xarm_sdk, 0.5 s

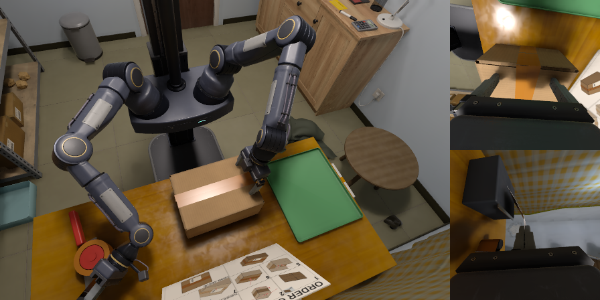R 730 -439 123, 59 -80 -11, 7 -8 99, 0. L 517 119 138, 1 -22 -97, 100 3 0, 110. Base. Camera 822 -126 918, -47 23 -85, 34 94 7
right.set_servo_cartesian([729.8, -439.1, 123.1, 96.1, 0.1, 36.7])
right.set_gripper_position(1)
left.set_servo_cartesian([517.2, 119.5, 138.3, 180.0, 12.8, 91.9])
left.set_gripper_position(849)
base.move(0.0, 0.0, 0.0)

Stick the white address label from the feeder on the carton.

right.set_servo_cartesian([683.6, -384.7, 191.3, 96.3, 2.9, 51.3])
right.set_gripper_position(0)
left.set_servo_cartesian([517.1, 119.5, 130.7, 179.8, 12.8, 91.7])
left.set_gripper_position(848)
base.move(0.0, -0.1, 0.0)
